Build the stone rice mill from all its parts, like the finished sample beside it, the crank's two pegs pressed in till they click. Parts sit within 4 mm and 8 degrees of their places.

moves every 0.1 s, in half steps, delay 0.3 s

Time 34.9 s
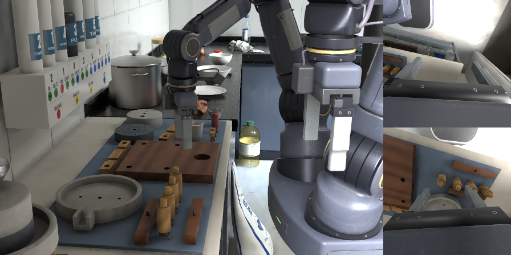C518 R494602531500600500526500403070e546509578 L546562410500600500504500400110e602506464

hold
hold
R503498500
hold
hold
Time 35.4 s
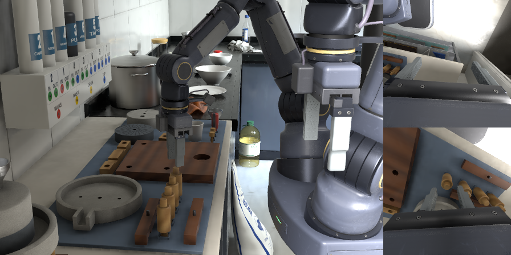C518 R490614534500600500539500408044e540512577 L546562410500600500504500400110e602506464

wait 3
R504498502
hold
R501498502
R501498502
R501502502
R501516502
R501534502
R501546502
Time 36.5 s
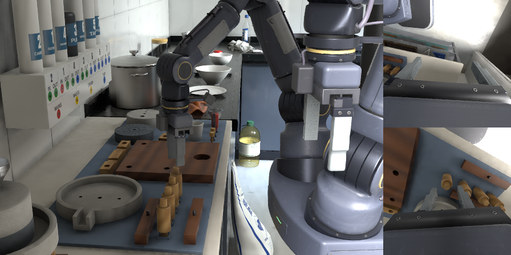C518 R490614534500600500539500408044e540512577 L546562410500600500504500400110e602506464

R501552502501498502500
R501548502
R501540502500500500500
R501522502
R501506502
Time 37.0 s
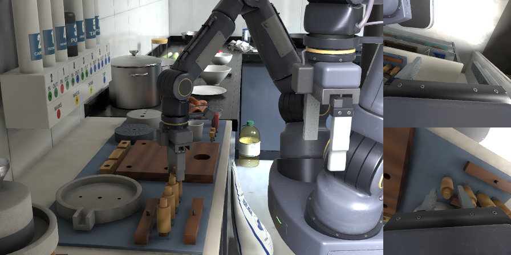C518 R490625534500600500540500408044e535514574 L546562410500600500504500400110e602506464

hold
R503498500500500500460
R503498500500500500460
R501500502500500500460
R501500502
R501498502500500500463
hold
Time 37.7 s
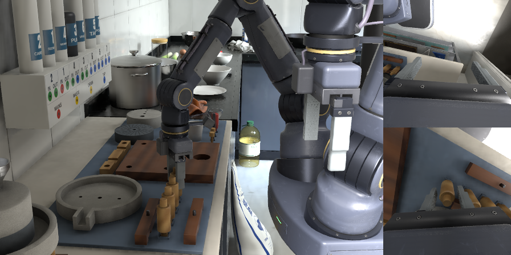C518 R490629534500600500539500408044e532516572 L546562410500600500504500400110e602506464

hold
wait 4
R501470502
R499444506
R495436526500506500500
R488446554500512500500
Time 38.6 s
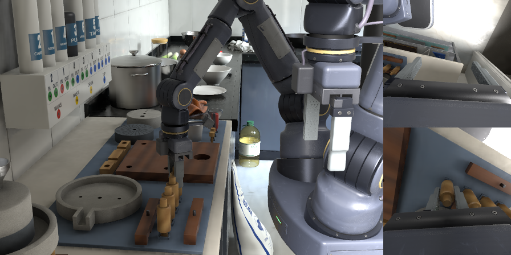C518 R490629534500600500539500408029e532516572 L546562410500600500504500400110e602506464

R478468581500520500500
R470488597500524500500
R467498607501526502500
R467500607501526502500
R468500608501526502500
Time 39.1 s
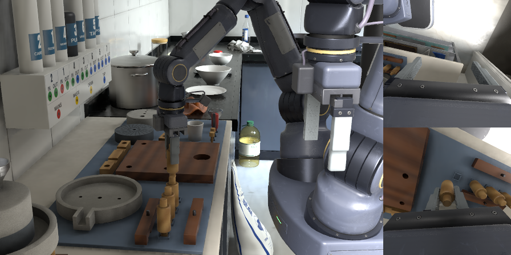C518 R487616545500600500531500405029e540512580 L546562410500600500504500400110e602506464

R470500604500526500500
R469500603500526500500
R469498603501526502500
R470498604501524502500
R468500605500526500500
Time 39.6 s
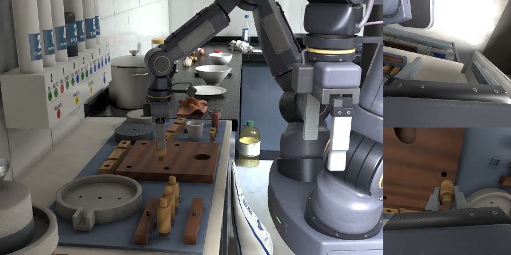C518 R478616574500600500507500400029e540513589 L546562410500600500504500400110e602506464

R470500604500526500500
R468498605501526502500
R470498604501526502500
R471500596501524502500
R477500577500520500500
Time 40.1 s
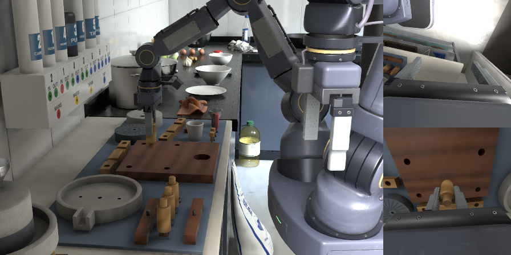C518 R469616602500600500483500401029e536518596 L546562410500600500504500400110e602506464

R486504548500512500500
R493510528503506500500
R498516514
R501512504
hold
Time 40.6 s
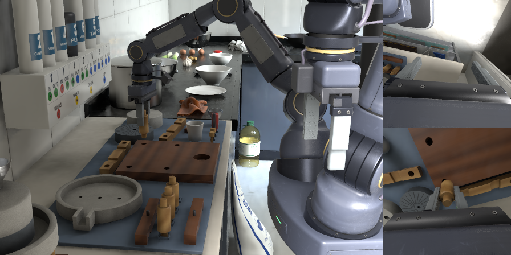C518 R462617624500600500464500407029e529525601 L546562410500600500504500400110e602506464

hold
hold
hold
hold
R502502499498500501500
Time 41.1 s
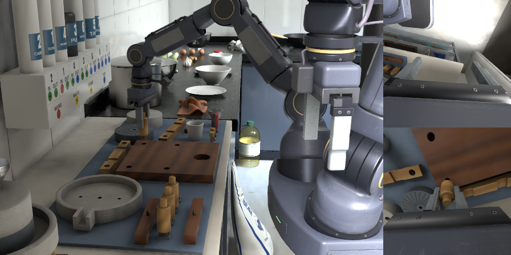C518 R461620626500600501463501407029e527526602 L546562410500600500504500400110e602506464

R502506499
R502512499
R502514499
R503518500
R503518500
R503520500
